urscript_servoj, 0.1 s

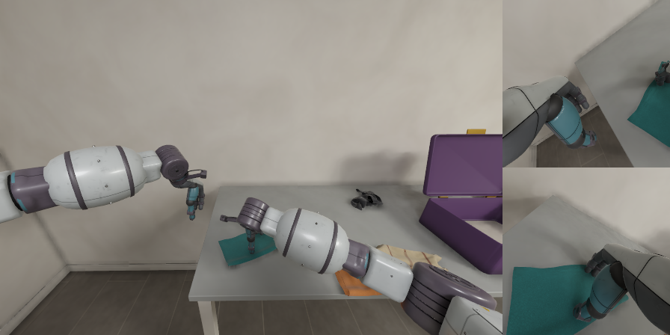R joints 89 26 -70 99 26 -91 78, 796 -17 821, 1 0 -100, 96 -27 1, 80, tips 22 8 153, 30 108 155, 6 109 154. L joints 120 48 -94 95 69 -68 50, 827 221 944, -17 0 -99, -99 3 17, 56, tips 21 -20 153, 30 -96 154, 6 -97 154. Torso joints 406. Base. Head 0 24. Camera 238 0 1392, 91 0 -41, 0 -100 0
servoj([1.5467, 0.4575, -1.2159, 1.7246, 0.4611, -1.5962, 1.3555]) # right
rq_move(83) # right
set_thumb([0.022, 0.008, 0.153]) # right
set_index([0.030, 0.108, 0.155]) # right
set_middle([0.006, 0.109, 0.154]) # right
servoj([2.0961, 0.8387, -1.6363, 1.6621, 1.2096, -1.1874, 0.8770]) # left
rq_move(135) # left
set_thumb([0.021, -0.020, 0.153]) # left
set_index([0.030, -0.096, 0.154]) # left
set_middle([0.006, -0.097, 0.154]) # left
set_torso([0.406])
set_base([0.000, 0.000, 0.0000])
set_head([0.0000, 0.4204])

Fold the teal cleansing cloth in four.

servoj([1.5352, 0.5218, -1.2098, 1.7663, 0.5096, -1.4945, 1.2419]) # right
set_thumb([0.021, 0.008, 0.153]) # right
set_index([0.030, 0.108, 0.154]) # right
set_middle([0.007, 0.109, 0.154]) # right
servoj([2.0964, 0.8374, -1.6365, 1.6606, 1.2095, -1.1882, 0.8767]) # left
set_base([0.000, 0.000, 0.0001])
